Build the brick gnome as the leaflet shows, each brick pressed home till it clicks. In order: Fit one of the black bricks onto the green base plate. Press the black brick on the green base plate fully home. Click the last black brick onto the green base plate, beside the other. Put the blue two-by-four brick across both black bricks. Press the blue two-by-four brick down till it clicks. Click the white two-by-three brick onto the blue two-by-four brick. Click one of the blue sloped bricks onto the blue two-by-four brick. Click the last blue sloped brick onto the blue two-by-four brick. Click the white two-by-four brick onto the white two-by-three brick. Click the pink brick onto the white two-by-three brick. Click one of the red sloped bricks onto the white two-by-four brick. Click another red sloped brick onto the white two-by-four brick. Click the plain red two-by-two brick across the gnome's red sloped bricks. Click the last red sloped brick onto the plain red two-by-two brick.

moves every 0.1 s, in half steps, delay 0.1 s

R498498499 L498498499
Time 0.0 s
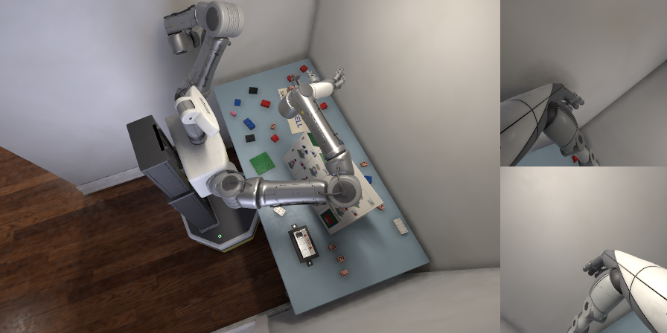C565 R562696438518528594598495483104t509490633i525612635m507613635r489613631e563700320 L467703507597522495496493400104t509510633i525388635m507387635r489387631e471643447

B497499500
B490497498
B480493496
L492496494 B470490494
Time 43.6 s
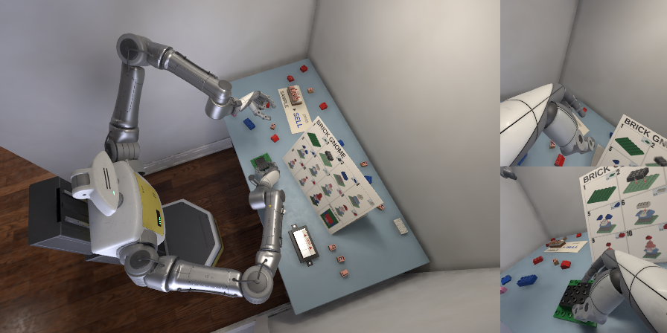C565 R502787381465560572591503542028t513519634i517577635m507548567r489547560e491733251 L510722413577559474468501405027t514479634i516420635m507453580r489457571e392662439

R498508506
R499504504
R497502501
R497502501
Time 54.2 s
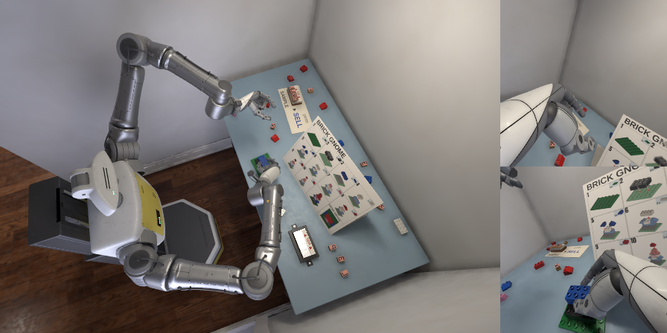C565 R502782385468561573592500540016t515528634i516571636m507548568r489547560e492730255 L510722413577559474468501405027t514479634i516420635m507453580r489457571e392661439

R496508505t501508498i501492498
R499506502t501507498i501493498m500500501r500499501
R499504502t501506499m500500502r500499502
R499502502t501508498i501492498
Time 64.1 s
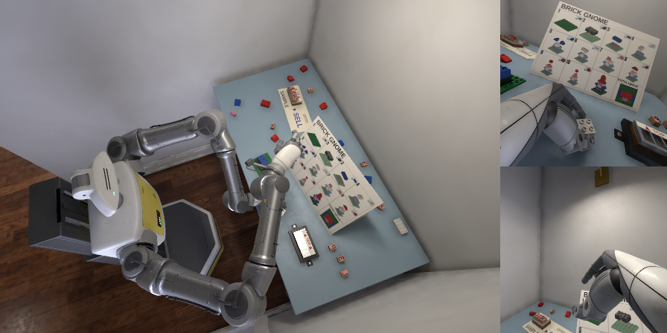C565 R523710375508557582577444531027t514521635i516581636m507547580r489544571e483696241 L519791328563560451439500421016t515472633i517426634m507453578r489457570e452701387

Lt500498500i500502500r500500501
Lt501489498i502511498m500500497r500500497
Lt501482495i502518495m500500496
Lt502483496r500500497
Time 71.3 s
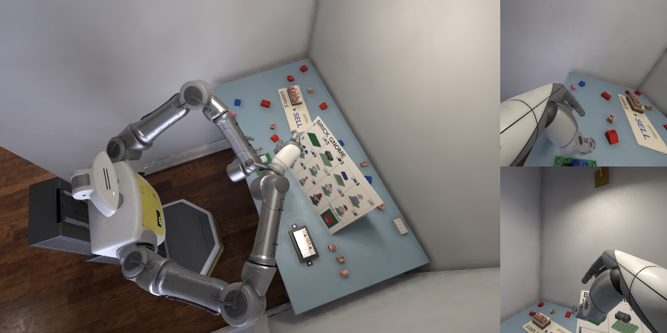C565 R523710375508557582577444531027t514521635i516581636m507547580r489544571e483696241 L491773409560564549564499423031t513482634i516416636m507453579r489456571e439688415

L455508600499468504500
L455508600499468502500
L457508601499468502500
L457510601499466504500
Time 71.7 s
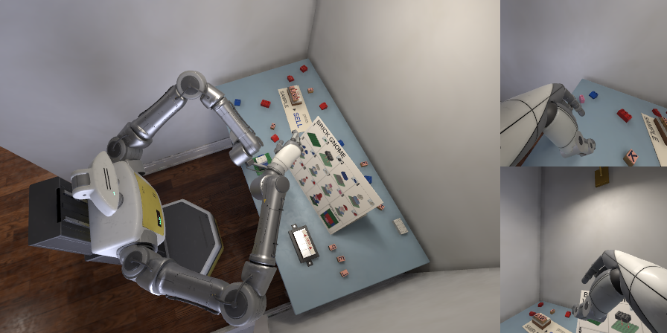C565 R523710375509557582577444531027t514521635i516581636m507547580r489544571e483696241 L481775430546565560579499439031t513482634i516416636m507453580r489456571e432690428

L457510599499468504500e471514549
L457510599499468502500
L457508599497468501500
L460510598497468501500
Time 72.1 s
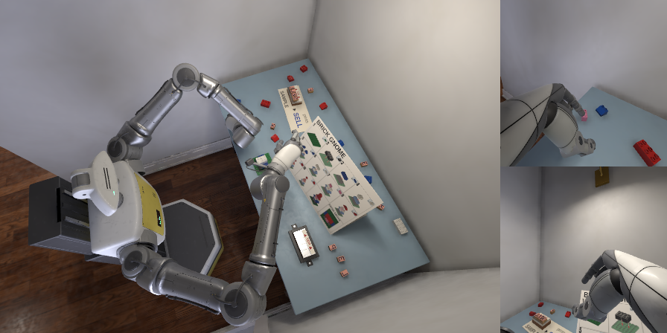C565 R523710375509557582577444531027t514521635i516581636m507547580r489544571e483696241 L472777451530567568591500459031t513482634i516416636m507453580r489456571e425693439

L463514595497470501500
L473518582499476502500
L487522561499484502500
L499518536
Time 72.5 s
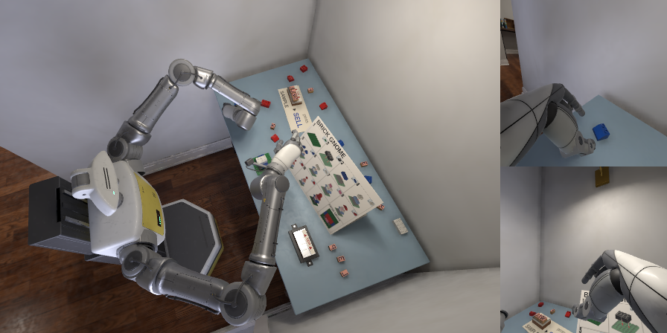C565 R523710375509557582577444531027t514521635i516581636m507547580r489544571e483696241 L465781469516569571597501477031t513482634i516416636m507453580r489456571e420698446

hold
L500498500501500498500
hold
hold
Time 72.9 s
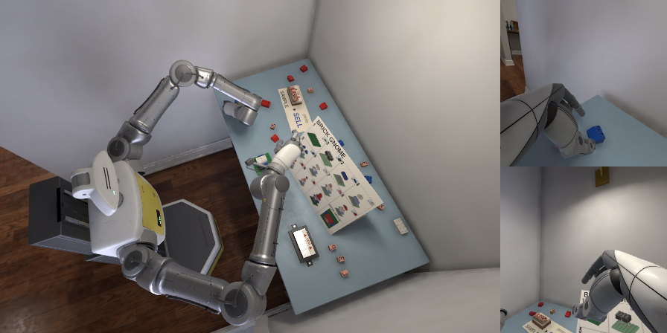C565 R523710375509557582577444531027t514521635i516581636m507547580r489544571e483696241 L466783472515569571598501479031t513482634i516416636m507453580r489456571e420699446

hold
hold
L500498496
hold
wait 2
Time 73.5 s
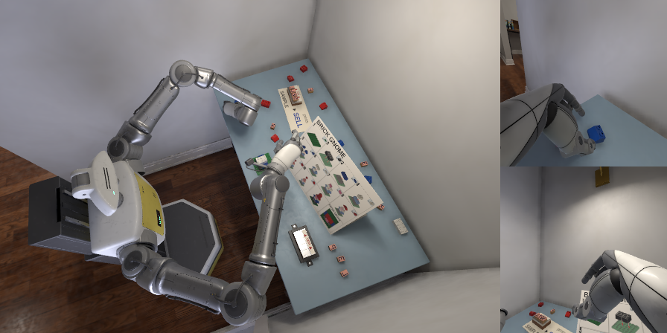C565 R523710375509557582577444531027t514521635i516581636m507547580r489544571e483696241 L466783472515569571598501479031t513482634i516416636m507453580r489456571e420699446

L503514520t500498500i500502500
L506530539503500499500t500499500
L506536545t501494499i501507499m500500499r500500499
L505528536t500499500i500502500m499500500r500500501
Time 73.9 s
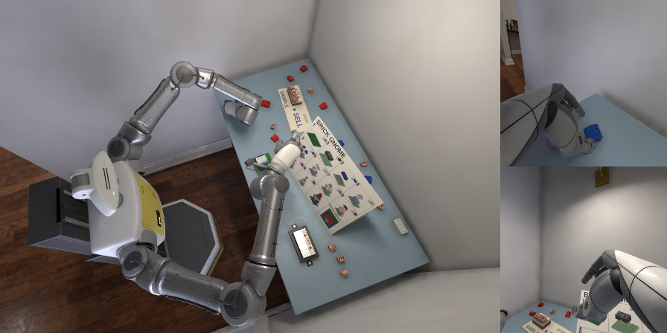C565 R523710375509557582577444531027t514521635i516581636m507547580r489544571e483696241 L467787477515568572598501479029t513481634i516418636m507453580r489456571e421703447

L503516525t501497500i500504500r500500501
L501508513501502498500t501497500m500500501
L500504506t501496500
Lt500496499i500505499m500499500r500500499
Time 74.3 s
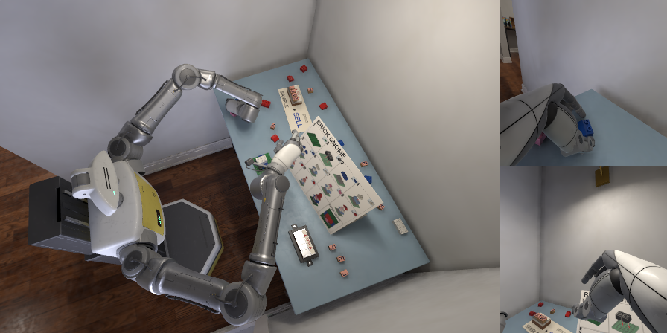C565 R523710375509557582577444531027t514521635i516581636m507547580r489544571e483696241 L468791482515568572598500479023t514477634i516422635m507453580r489456572e422706447

Lt500501500i500501500
Lt500498500i500502500
Lt500498501i499503501m500500501
Li500504500r500500501
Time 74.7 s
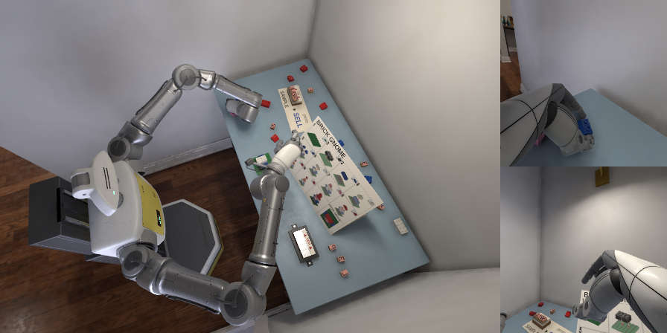C565 R523710375509557582577444531027t514521635i516581636m507547580r489544571e483696241 L468791482516568572598500479019t515474634i516425636m506453580r489456571e422706448

Lt501496501i500505500
Lt500499500
Lt501493498i501509498m500500499r500500499
Lt501487496i502515496m500500496r500500497
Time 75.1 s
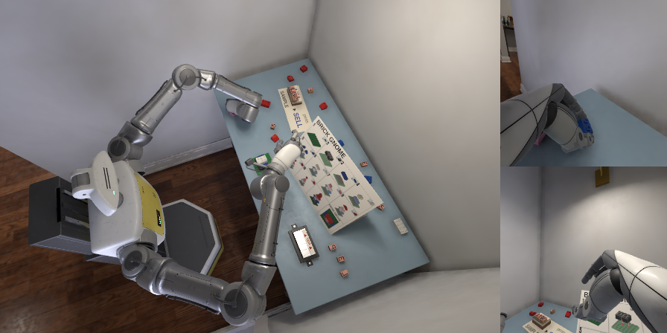C565 R523710375509557582577444531027t514521635i516581636m507547580r489544571e483696241 L468791482516568572598500479016t515473634i516428636m507453580r489456572e422706448

Lt501484496i502516495
Lt501484496i502516495m500500497r500500497
Lt501484496m500500497r500500497
Lt501483495m500500497r500500497
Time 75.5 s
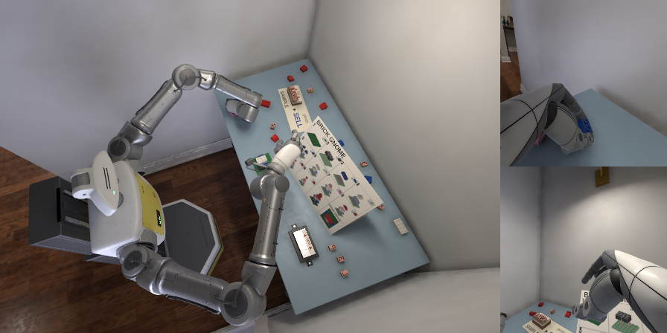C565 R523710375509557582577444531027t514521635i516581636m507547580r489544571e483696241 L468791482516568572598500479015t515472634i516430635m507453576r489456567e422706448

Lt501483495m500500497r500500497
Lt501483496m500500497r500499497
L499494497t501484496m500500497r500499497
L496474499500502500500t501484496m500500497r500499497
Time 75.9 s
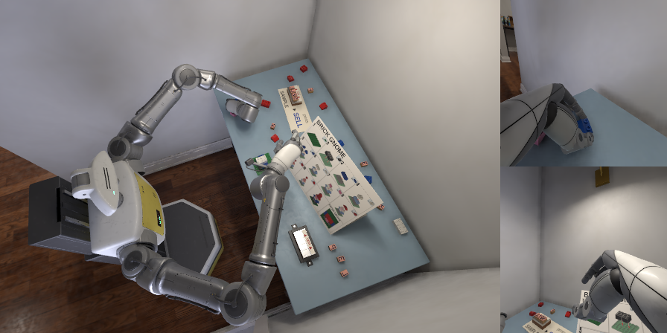C565 R523710375509557582577444531027t514521635i516581636m507547580r489544571e483696241 L468791482516568572598500479015t515472634i516430635m507453572r489455563e422705447

L496452499500508500500t501483496m500500497r500499497
L496434499500520500500t501483496m500499497
L494426500500530500500t501483496r500499499e459438506
L493426502500536500500t501484495
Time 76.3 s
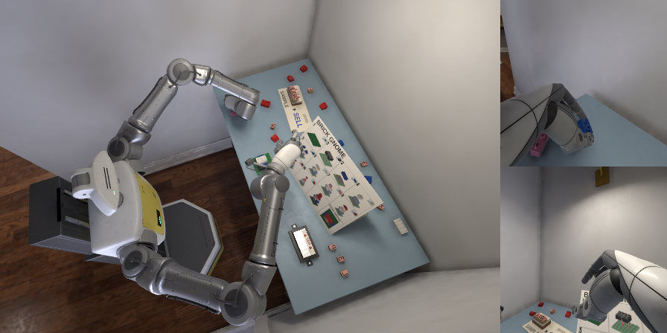C565 R523710375508557582577444531027t514521635i516581636m507547580r489544571e483696241 L468779482525568569594500466015t515472634i516430635m507452568r489454561e415696449

L494434498500538500500t501484496e440454517
L499444491500538500500t501484496e439472524
L503450480500538500500t501484496e445476520
L508458467500540500500t501483496e458474509
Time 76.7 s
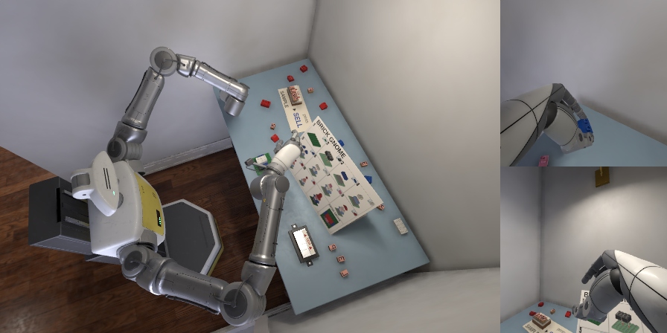C565 R523710375508557582577444531027t514521635i516581636m507547580r489544571e483696241 L469767480542568559582500442015t515472634i516430635m507452568r489454560e402687453

L511468455500540500500t501483496e469476503
L513478449500540500500t501483496e477480500
L514482447501538498500t501484495
L516486448501538498500t501484496
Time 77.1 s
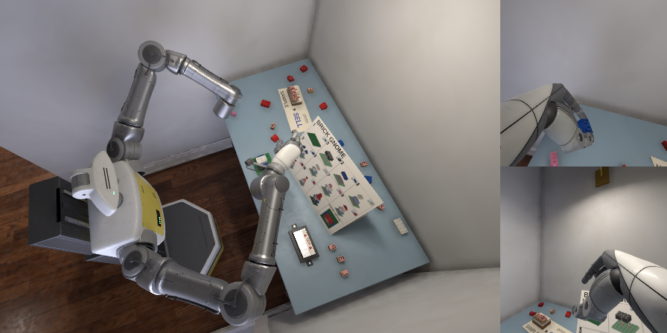C565 R523710375508557582577444531027t514521635i516581636m507547580r489544571e483696241 L472763470557568545562500422015t515472634i516430635m507452568r489454560e395682454

L516488448500540500500t501484496
L516492448498540499500t501484496
L514494447498540499500t501483496
L516494448500540500500t501483496
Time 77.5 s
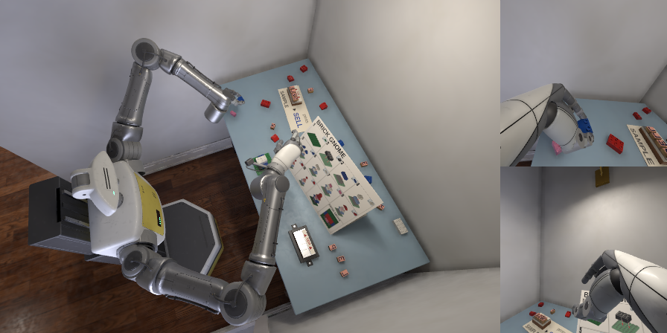C565 R523710375508557582577444531027t514521635i516581636m507547580r489544571e483696241 L476761459568568527538499408015t515472634i516430635m507452568r489454560e390681455

L516494448500540500500t501483496
L518494447498540499500t501484495e484494502
L518496447498540499500t501484496
L516496448500540500500t500484496
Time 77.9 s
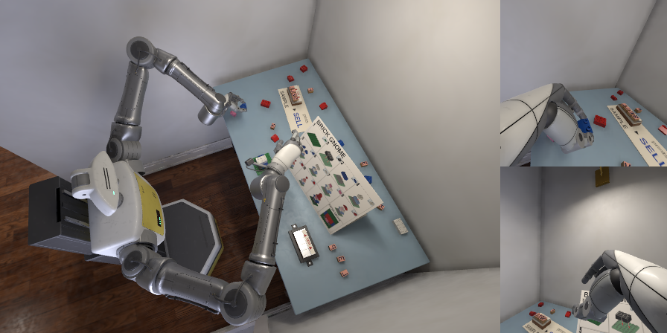C565 R523710375508557582577444531027t514521635i516581636m507547580r489544571e483696241 L480761448573568507511499401015t515472634i516430635m507452568r489454560e387680455

L516496448500540500500t501484496
L518496449500540500500t501483496
L518498447498540499500t501483496
L518498447498540499500t501483496e495502502
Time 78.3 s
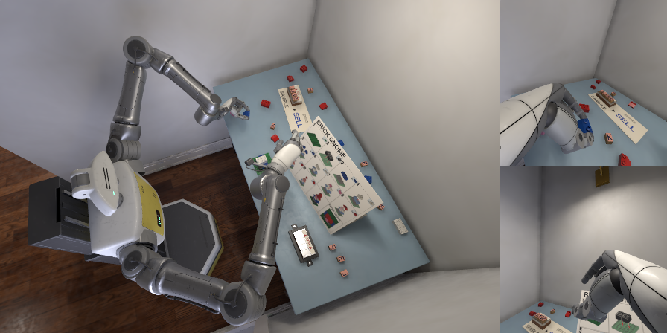C565 R523710375509557582577444531027t514521635i516581636m507547580r489544571e483696241 L484760436571569487483499401015t515472634i516430635m507452568r489454560e383680457

L520498448498540499500t500484495e497500501
L520498448500540500500t500484496
L519498450500540500500t500484496
L519498450498540499500t500484496
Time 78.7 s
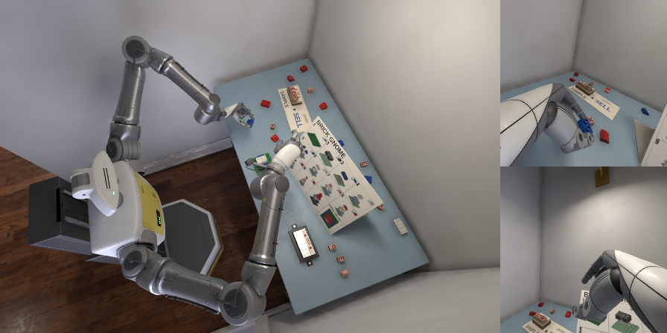C565 R523710375509557582577444531027t514521635i516581636m507547580r489544571e483696241 L488761425565569467456499410015t515472634i516430635m507452568r489454560e383680457

L520500448498540499500t500483496e508514507
L522500448500540500500t500483495e514514503
L522500448500540500500t500483495e521504495
L523500447498540499500t500483496e531494486
